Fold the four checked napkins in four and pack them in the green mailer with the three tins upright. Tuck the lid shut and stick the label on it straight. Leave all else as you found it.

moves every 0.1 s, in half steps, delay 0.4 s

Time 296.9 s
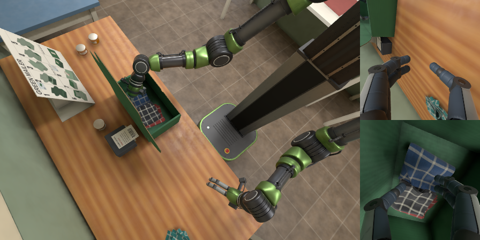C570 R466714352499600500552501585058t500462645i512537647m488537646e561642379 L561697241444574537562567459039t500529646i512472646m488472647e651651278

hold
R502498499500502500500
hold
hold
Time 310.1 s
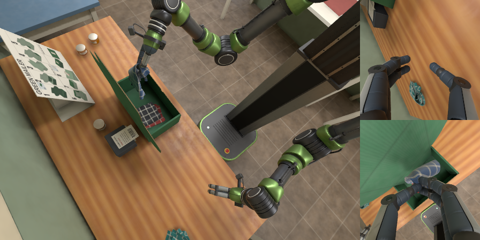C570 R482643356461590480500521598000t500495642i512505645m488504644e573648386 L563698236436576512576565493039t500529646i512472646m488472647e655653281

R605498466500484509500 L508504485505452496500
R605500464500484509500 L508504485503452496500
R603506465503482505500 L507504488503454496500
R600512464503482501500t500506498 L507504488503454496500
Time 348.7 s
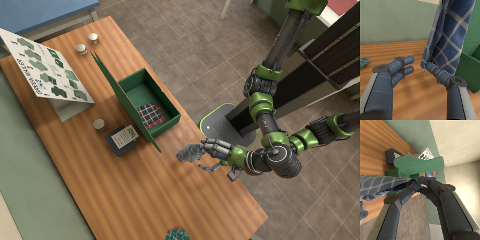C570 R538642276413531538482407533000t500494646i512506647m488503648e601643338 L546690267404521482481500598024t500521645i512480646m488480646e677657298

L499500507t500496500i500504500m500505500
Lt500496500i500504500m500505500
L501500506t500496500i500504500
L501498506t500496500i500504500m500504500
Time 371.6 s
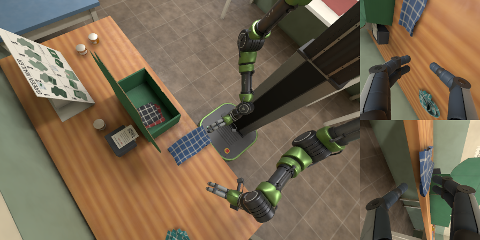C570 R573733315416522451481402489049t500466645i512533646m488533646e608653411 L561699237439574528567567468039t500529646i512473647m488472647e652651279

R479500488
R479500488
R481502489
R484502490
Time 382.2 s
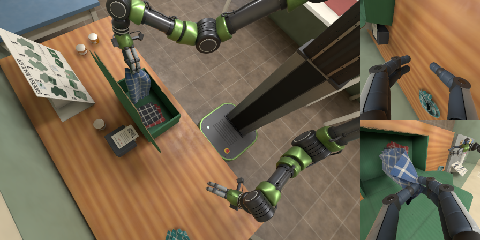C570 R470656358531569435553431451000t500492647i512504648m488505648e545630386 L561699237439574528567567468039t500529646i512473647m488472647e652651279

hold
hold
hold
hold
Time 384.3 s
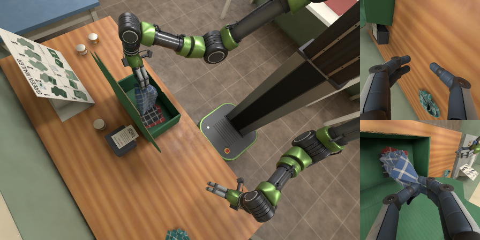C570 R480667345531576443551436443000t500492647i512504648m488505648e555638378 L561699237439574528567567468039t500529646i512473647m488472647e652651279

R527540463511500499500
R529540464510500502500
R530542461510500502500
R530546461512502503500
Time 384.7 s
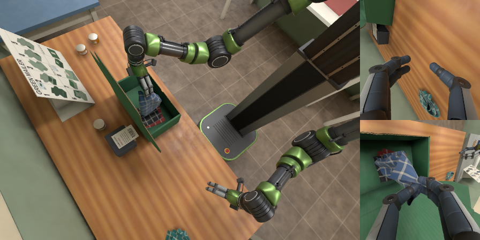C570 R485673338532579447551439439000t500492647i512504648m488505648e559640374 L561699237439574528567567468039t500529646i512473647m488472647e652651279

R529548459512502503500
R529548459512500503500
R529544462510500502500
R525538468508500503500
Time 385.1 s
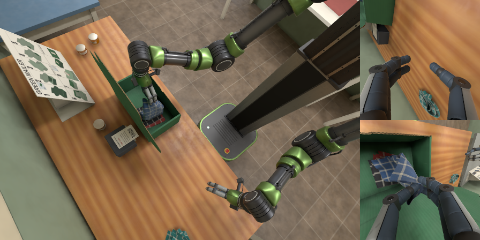C570 R489680332531582452551443436000t500492647i512504648m488505648e563642371 L561699237439574528567567468039t500529646i512473647m488472647e652651279

R520532477507500501500
R513518485
hold
hold
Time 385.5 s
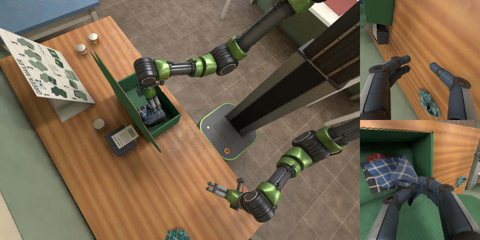C570 R493688326530586458551448432000t500492647i512504648m488505648e566643368 L561699237439574528567567468039t500529646i512473647m488472647e652651279

hold
hold
hold
hold
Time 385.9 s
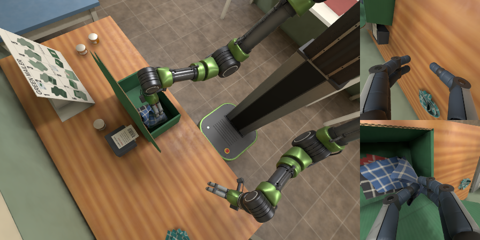C570 R495692323530587460552450430000t500492647i512504648m488505648e567644367 L561699237439574528567567468039t500529646i512473647m488472647e652651279

R501500502
hold
hold
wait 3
R499506507
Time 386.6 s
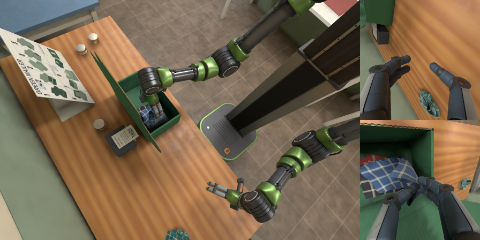C570 R495692323530587460552450430000t500492647i512504648m488505648e567644367 L561699237439574528567567468039t500529646i512473647m488472647e652651279

R493516512497498499500
R487526519496496497500
R482532522494494496500
R481536525494492496500
R480538527494492496500
R479536530496494495500
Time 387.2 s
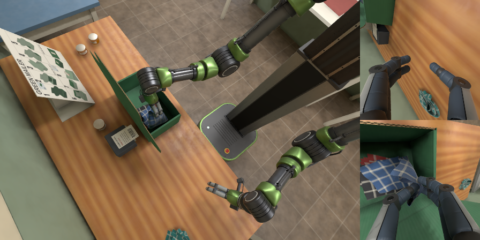C570 R494694325531586459552449431000t500492647i512504648m488505648e566643368 L561699237439574528567567468039t500529646i512473647m488472647e652651279

R478536533496494495500
R474536539494494496500
R471536541494494496500
R470536543494494496500
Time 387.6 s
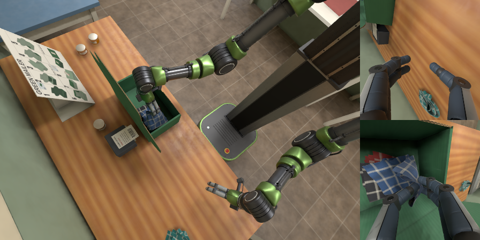C570 R490700329535584458553445435000t500492647i512504648m488505648e562641369 L561699237439574528567567468039t500529646i512473647m488472647e652651279

R471532541494494496500
R477528535496494495500
R482522528496496497500
R489512519
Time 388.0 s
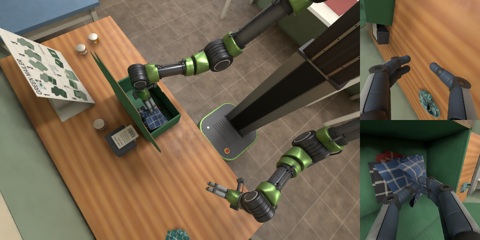C570 R485707335539581456554442439000t500492647i512504648m488505648e556638371 L561699237439574528567567468039t500529646i512473647m488472647e652651279

hold
hold
hold
hold
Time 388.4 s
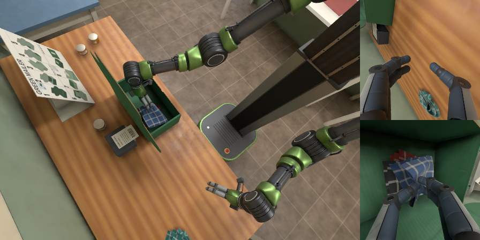C570 R482711340542579456554439442000t500492647i512504648m488505648e550633373 L561699237439574528567567468039t500529646i512473647m488472647e652651279

hold
hold
R500500504
R498502510
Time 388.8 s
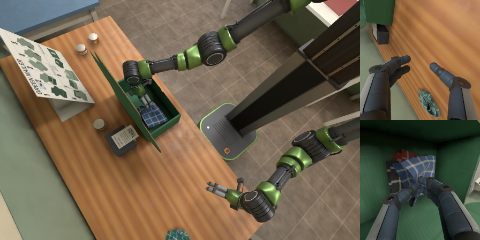C570 R481711341542579456554439442000t500492647i512504648m488505648e549632373 L561699237439574528567567468039t500529646i512473647m488472647e652651279

R494504512
R494504512
R497504508t500505497i500498498m500497498
R500504504t500502498i500500498m500500498
R503504501t500495499i500508499m500507499
R503504501t500499499i500504499m500503499
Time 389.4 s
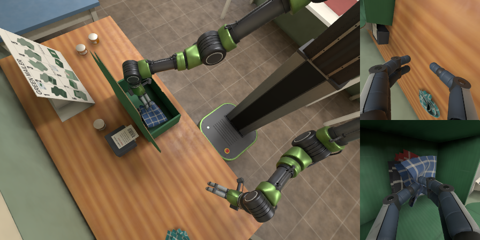C570 R481712342542579456554439442000t500492647i512504648m488505648e548631373 L561699237439574528567567468039t500529646i512473647m488472647e652651279

Rt500491500i500511500m500510500
R503502501t500496500i500505500m500505500
Rt500493500i500508500m500508500
R503500501t500496500
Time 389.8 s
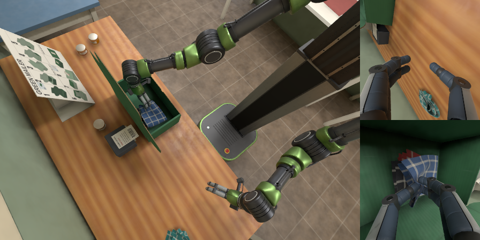C570 R480713343542579456554439442000t500490645i512507646m488508646e547630374 L561699237439574528567567468039t500529646i512473647m488472647e652651279

hold
R501498502
R499496507
R493494514
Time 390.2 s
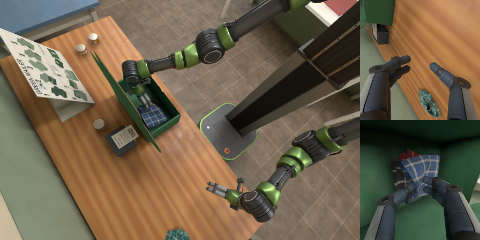C570 R480714343542579456554439442014t500484645i512515646m488515646e547630374 L561699237439574528567567468039t500529646i512473647m488472647e652651279

R488492521501500502500
R484492527
R485490529504502503500
R488486526504504505500t500498500i500501500m500502500
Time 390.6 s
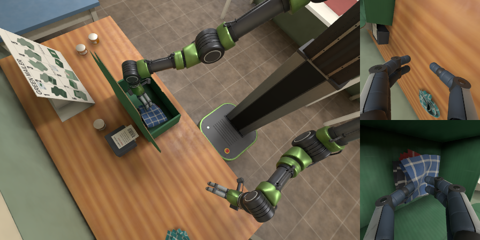C570 R479714343542579456554439442019t500482645i512518646m488517646e546629374 L561699237439574528567567468039t500529646i512473647m488472647e652651279

R493476519505506506500
R501464511506510508500t500496500i500503500m500503500
R505448506510514511500
R509432505510518513500t500496500i500504500m500503500
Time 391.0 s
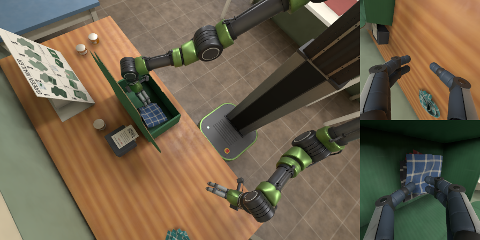C570 R476713348541580456555440441019t500482645i512518646m488518646e544628375 L561699237439574528567567468039t500529646i512473647m488472647e652651279

R508422503511520515500
R508420503510520515500t500497500i500504500m500504500
R507428501509518514500
R505442502507514510500
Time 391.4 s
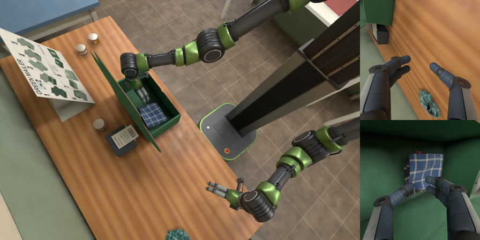C570 R476707350534584457554446436025t500478646i512520646m488520646e552635376 L561699237439574528567567468039t500529646i512473647m488472647e652651279

R505462502505510506500t500499500
hold
hold
hold
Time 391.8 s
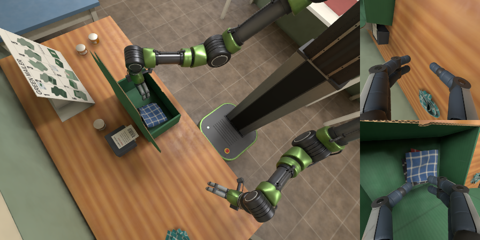C570 R476695350522589459550454427032t500475646i512524646m488524646e559640376 L561699237439574528567567468039t500529646i512473647m488472647e652651279

hold
R507484501496506500500 L503500501500494500500
R512470501489512501500 L503500501500488500500
R517458503486518502500 L501502502500482500500
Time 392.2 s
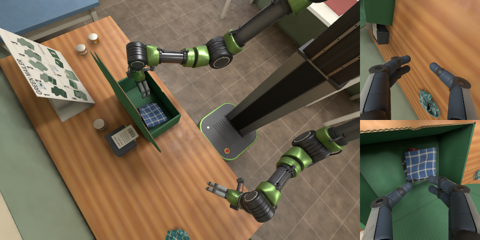C570 R476692350518590460549456424033t500474646i512524646m488525646e560641376 L561699237439574528567567468039t500529646i512473647m488472647e652651279

R520452504483520501500 L501500502501480502500
R521450503481522502500 L501502502501476502500
R521448503479524501500 L501502502501474502500
R525454501479526501500 L500504500498472501500
R525462501479526501500 L498502501498470501500
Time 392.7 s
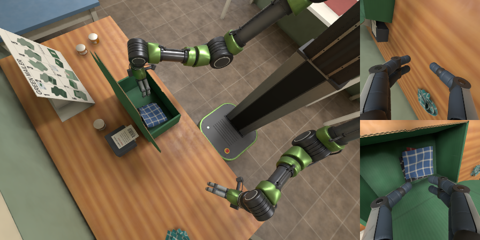C570 R478687350515588454544453424033t500474646i512524646m488525646e562643378 L561699237438574524569567473039t500529646i512473647m488472647e653652280

R530472497480526500500 L499502503499470503500
R531480496481526498500t500499500i500501500m500501500 L499504503501468502500m500501500
R534488493485526496500 L501504502501468502500
R538492491485524496500 L500502500501466502500
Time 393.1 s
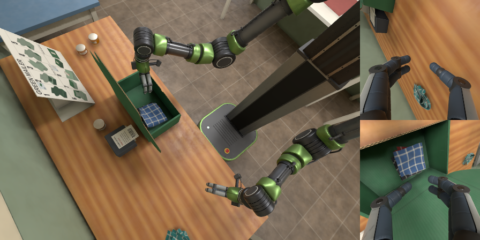C570 R481679351507582443534444424033t500474646i512524646m488525646e567646381 L560700237434574515572567483039t500529646i512473647m488472647e655653282

R542494487487524495500 L498504501501466502500
R546494485487524495500t500499500i500501500m500501500 L499504503501466502500
R549494481487524495500 L499504503501466502500
R550494479486524498500 L499504503498466501500t500499500i500501500
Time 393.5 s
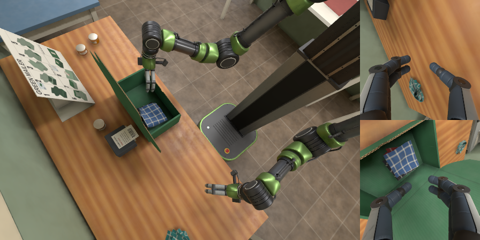C570 R486676350498575434522436426035t500474646i512525646m488525647e574649382 L560701237432573502573568497039t500529646i512473647m488473647e657653284

R552496475486524498500 L498504501498466501500
R554496474485526496500t500499500i500501500m500501500 L498504501498466501500
R554496474487526495500 L499502503501468502500
R554496474487526495500 L499502503501470502500
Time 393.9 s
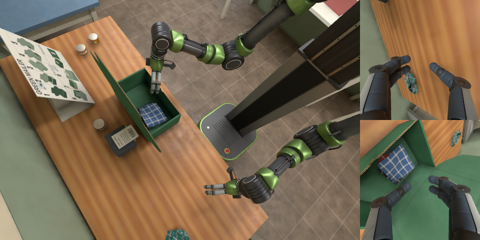C570 R493675347490570430510430429036t500473646i512526646m488526647e583652383 L559702237432573489572569512039t500529646i512473647m488473647e658654286

R553498473485526496500 L499502503501470502500
R553498473485526496500t500499500i500501500m500501500 L499504503501472502500
R552498473485526496500 L497504504501472502500
R549498472484526494500 L499504503500474500500
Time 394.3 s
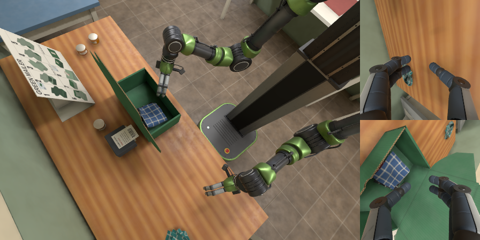C570 R501675343480565427498425434038t500472646i512527646m488527647e593655384 L558702237435572476568569525038t500528646i512473647m488473647e658654288

R545500474484524490500 L499504503498474501500
R543500475483522484500 L499504503498474501500
R541500474483520479500 L499504503498474501500
R541502474483518473500 L497502504500474500500t500499500m500501500
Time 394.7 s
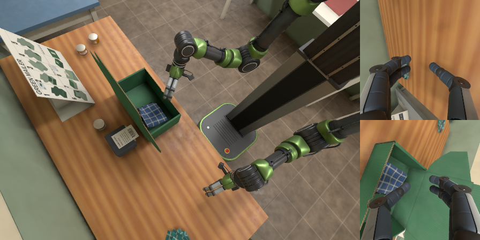C570 R509674338470559425487420442039t500471646i512527646m488527647e604656385 L558703237440572466562569536038t500528646i512474647m488473647e658654288

R540504472483518468500 L497502504500474500500
R542506471482518467500 L497502504500474500500
R542508471481518465500 L497504504500474500500
R544508471478520464500 L497504504500474500500
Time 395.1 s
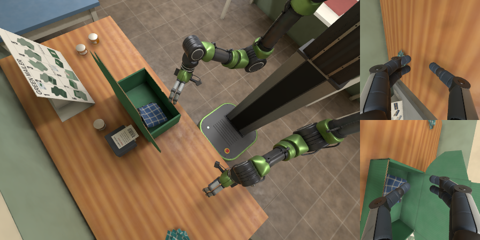C570 R516674333466555424472417452039t500471646i512527646m488528647e610657386 L558704237446572456556570544038t500528646i512474647m488473647e657654289

R544508471478520462500 L499502503499474503500
R544510471478520462500 L499502503499474503500i500501500
R544510471478520462500 L499504503500474500500
R543512469479520461500 L497504504500476500500
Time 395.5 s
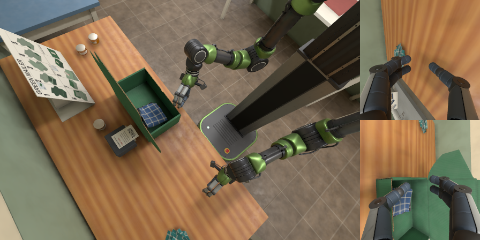C570 R522676328468554422452420465039t500471646i512528646m488528647e612657386 L557705237453572449549570552036t500527646i512474647m488474647e655654289

R541512470479520461500 L497504504500476500500
R541514470479520461500 L497504504500476500500
R540514472478522462500 L499504503500476500500
R540512472478520462500 L499502503500478500500t500499500m500501500
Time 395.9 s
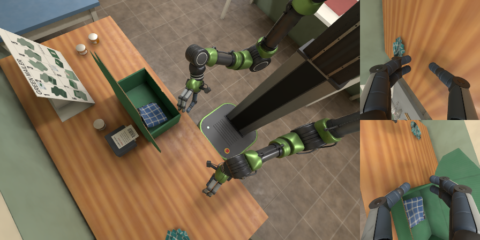C570 R529677323470551419432429482039t500471646i512528646m488528647e616657388 L557705238461571442540570559036t500527646i512474647m488474647e652653289

R538512473478520462500 L499502503498478501500
R537512471478520464500 L496502502498480501500
R535514472481520465500 L499504503500480500500
R535514475482518467500 L499502503500480500500
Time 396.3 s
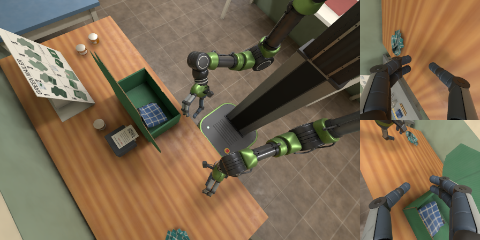C570 R536680318470547417416445499039t500471646i512528646m488528647e620656389 L556706238469571437532570564036t500527646i512474647m488474647e650652289

R533512476483518468500 L499502503501482502500
R531510477482516471500 L498502501501482502500i500501500
R530510479483516473500 L498502501500484500500
R526510481484514475500 L501502502500486500500
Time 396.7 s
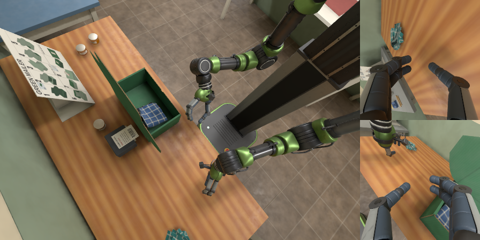C570 R541682313470544415407465514039t500471646i512528646m488528647e624656391 L556707238477571433524571567035t500526646i512474647m488475647e647651289

R525510484486512476500 L501500502500488500500
R522508485488510479500 L501500502500488500500
R520506486490510483500 L498500501500490500500
R517504490490508485500 L500500500500490500500
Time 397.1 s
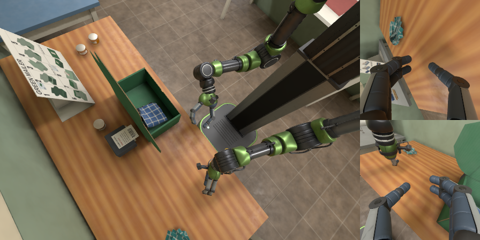C570 R546684309469540414405483526039t500471646i512528646m488528647e628655393 L556708238484571431517570569034t500526646i512475647m488475647e644650288

R513504494 L501500502
R507500497
hold
hold
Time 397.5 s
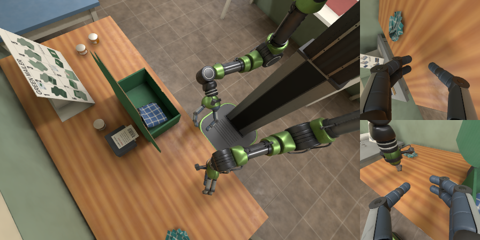C570 R549685306469538413406497533039t500471646i512528646m488528647e630654394 L555708238489571430512571570034t500526646i512475647m488475647e642649288

hold
B501500500
L502498499 B507500500
B519500500
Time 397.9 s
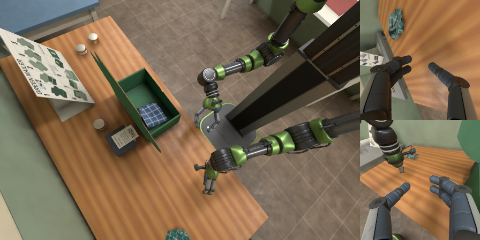C570 R550686306469538413406501534039t500471646i512528646m488528647e630654395 L555708238490571430511570570034t500526646i512475647m488475647e642649288

B533500500
L494504496500500500500 B543500500
B549500500
L496504495 B551500500
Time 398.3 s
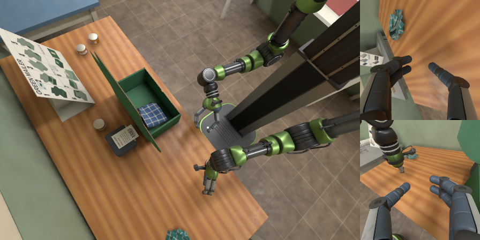C570 R549685305468537413406500534039t500471646i512528646m488528647e628654393 L554707237490571430510571570034t500526646i512475647m488475647e639649286

B547500500
B538500500
B527500500
B514500500
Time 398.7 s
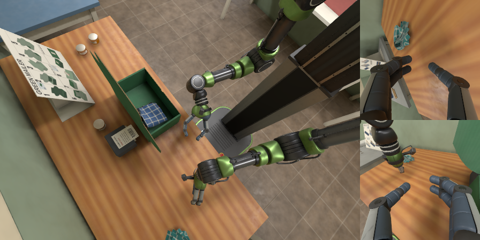C570 R532686292469538413406500534039t500471646i512528646m488528647e612654381 L536708224490571430511571570034t500526646i512475647m488475647e624649274

hold
hold
hold
hold
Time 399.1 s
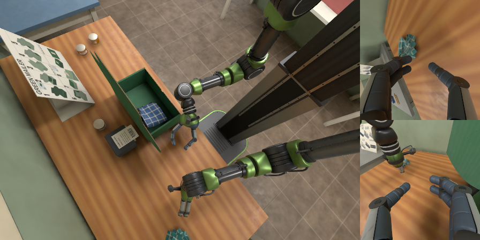C570 R522686284469538413406501534039t500471646i512528646m488528647e603654373 L526708217490571430510571570034t500526646i512475647m488475647e614650267

hold
hold
hold
hold
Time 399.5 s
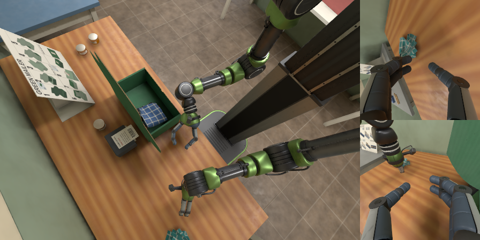C570 R523685285468537413406500534039t500471646i512528646m488528647e602654374 L528707218490571430510571570034t500526646i512475647m488475647e614649267

hold
hold
hold
R500500500
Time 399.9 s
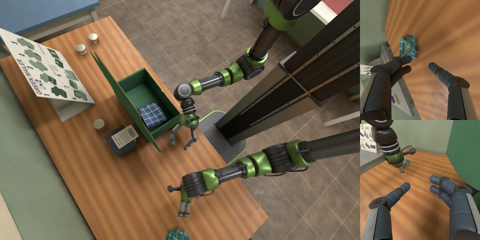C570 R522686285469538413406500534039t500471646i512528646m488528647e602654373 L527708217490571430510571570034t500526646i512475647m488475647e614649267

hold
R503498501
hold
Re500512500 L503496501e500512500
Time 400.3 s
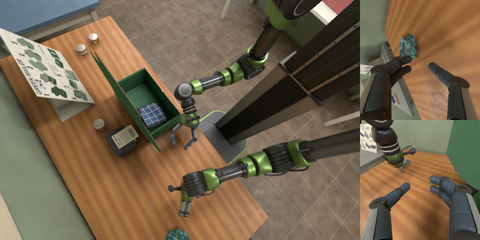C570 R522686285469538413406500534039t500471646i512528646m488528647e602654373 L527708217490571430510571570034t500526646i512475647m488475647e614649267

Re500522500 Le500522500
Re500530500 Le500530500
R502496499e500534500 Le500534500
Re500538500 Le500538500
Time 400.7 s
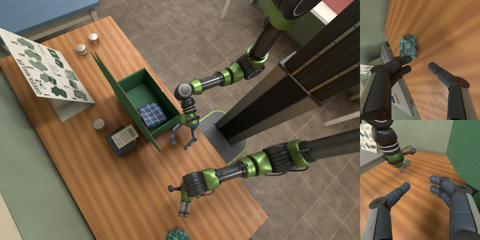C570 R522685285469538413406500534039t500471646i512528646m488528647e602655374 L527708217490571430510571570034t500526646i512475647m488475647e614650267

Re500544500 Le497542499
Re500548500 Le497546499
Re499552498 Le496550500
Re497554499 Le495552498
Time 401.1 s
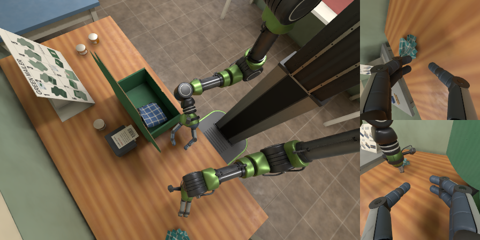C570 R522685285469538413406500534039t500471646i512528646m488528647e603660374 L527708217490571430510571570034t500526646i512475647m488475647e614655267

Re495556498 Le493552499
Re494556496 Le492550497
Re494556496 Le490550498
Re491556495 Le489550496
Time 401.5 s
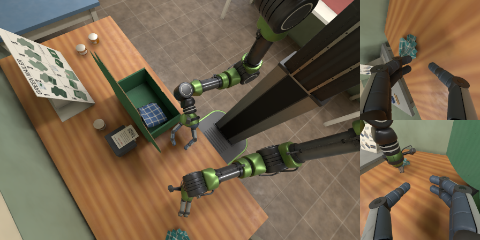C570 R522685285469538413406500534039t500471646i512528646m488528647e603668374 L527708217490571430510571570034t500526646i512475647m488475647e614663267

Re491556495 Le488550497
Re488556494 Le488548497
Re488556494 Le488546497
R503500501e488550494 L503500501e488542497
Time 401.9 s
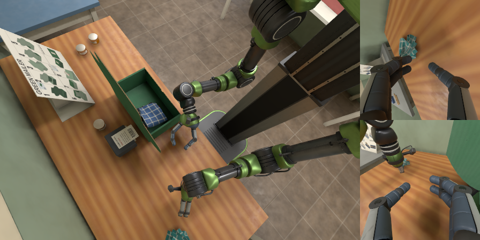C570 R522685285468538413406500534039t500471646i512528646m488528647e602677373 L527708217489571430510571570034t500526646i512475647m488475647e613672267

Re488544494 Le488536497
Re488536494 Le489528496
Re491528495 Le490522498
R501500502
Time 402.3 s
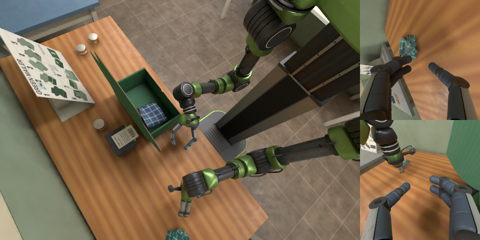C570 R522685285469538413406500534039t500471646i512528646m488528647e600686373 L527708217490571430510571570034t500526646i512475647m488475647e611680266

Re495514498 Le495510498
hold
hold
hold
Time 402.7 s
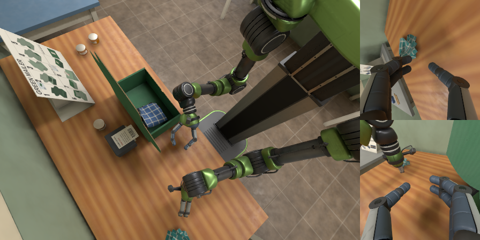C570 R522685285469538413406500534039t500471646i512528646m488528647e599692372 L527708217490571430510571570034t500526646i512475647m488475647e610684266

hold
L496506491501492502500
L489512481504484503500
L482518471504474505500
R502500499 L477522465505468506500
